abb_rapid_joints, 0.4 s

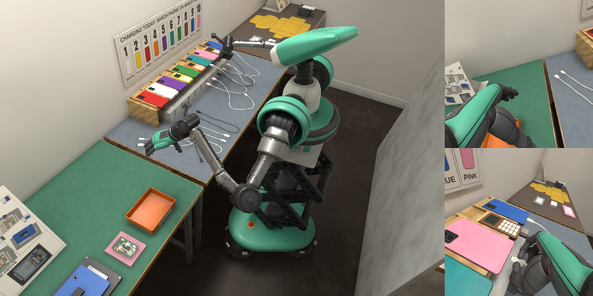R joints 91 56 -88 75 47 -79 120, 647 -460 115, 37 5 -93, 6 -100 -3, 2, tips 21 34 107, 19 57 108, 7 45 63, -10 43 56, -22 42 51. L joints 5 54 33 124 53 -96 36, 436 428 203, 7 -16 -98, -91 -42 0, 96, tips 15 12 123, 21 -106 124, 4 -106 125, -13 -107 122, -28 -104 102. Torso joints 228. Base. Camera -71 1033 1014, 28 -64 -72, -89 -46 6
T_ROB_R: MoveAbsJ [91.1,56.0,-88.1,75.3,46.5,-79.3,119.6], vmax, fine, tool0;
T_ROB_R: g_MoveTo 1.8;
T_ROB_R: Set_thumb [20.7,34.1,107.1];
T_ROB_R: Set_index [18.6,57.2,108.1];
T_ROB_R: Set_middle [6.7,44.7,62.8];
T_ROB_R: Set_ring [-9.8,42.7,55.6];
T_ROB_R: Set_little [-21.7,41.7,51.1];
T_ROB_L: MoveAbsJ [5.4,53.7,32.7,124.3,53.2,-95.9,36.3], vmax, fine, tool0;
T_ROB_L: g_MoveTo 96.0;
T_ROB_L: Set_thumb [15.1,12.0,123.1];
T_ROB_L: Set_index [21.1,-105.7,124.2];
T_ROB_L: Set_middle [4.0,-106.2,125.3];
T_ROB_L: Set_ring [-12.5,-106.9,121.5];
T_ROB_L: Set_little [-28.1,-104.4,102.2];
Set_torso [228.5];
Set_base [0.0,0.0,0.0];

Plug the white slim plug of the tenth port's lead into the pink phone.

T_ROB_R: MoveAbsJ [91.3,54.5,-87.7,72.2,47.8,-78.5,116.4], vmax, fine, tool0;
T_ROB_R: g_MoveTo 0.0;
T_ROB_R: Set_thumb [20.7,51.1,96.1];
T_ROB_R: Set_index [21.5,42.1,98.1];
T_ROB_R: Set_middle [6.7,44.7,62.7];
T_ROB_R: Set_ring [-9.9,42.9,55.2];
T_ROB_R: Set_little [-21.1,40.8,51.8];
T_ROB_L: MoveAbsJ [5.5,53.7,32.6,124.3,53.2,-95.9,36.4], vmax, fine, tool0;
